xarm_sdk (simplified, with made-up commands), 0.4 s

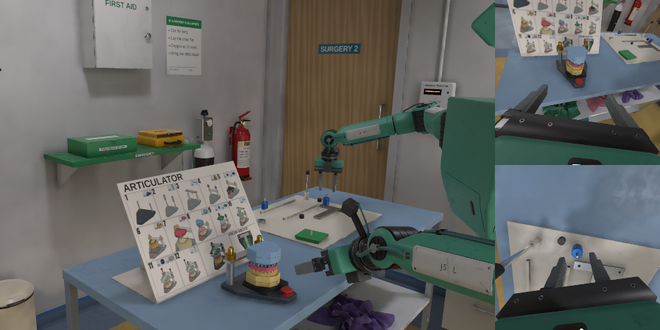R 394 -751 76, 0 0 -100, -98 21 0, 44. L 465 192 156, 50 -71 -50, -82 -57 -1, 110. Base. Camera 538 1056 540, 10 -97 -21, -99 -11 3
right.set_servo_cartesian([394.3, -751.2, 75.8, -180.0, -0.1, -101.9])
right.set_gripper_position(342)
left.set_servo_cartesian([465.3, 191.7, 156.1, -178.8, -60.2, -56.0])
left.set_gripper_position(850)
base.move(0.0, 0.0, 0.0)

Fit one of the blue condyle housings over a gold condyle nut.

right.set_servo_cartesian([395.0, -750.7, 44.2, -180.0, -0.1, -101.9])
left.set_servo_cartesian([465.7, 191.4, 156.0, -178.9, -60.2, -55.9])
base.move(0.0, -0.1, 0.0)
